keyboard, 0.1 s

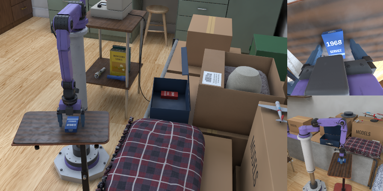R -300 903 1189, 0 100 0, -100 0 -6, 94. Camera 1565, 2 52 85, 100 -5 0

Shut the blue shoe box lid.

> r3
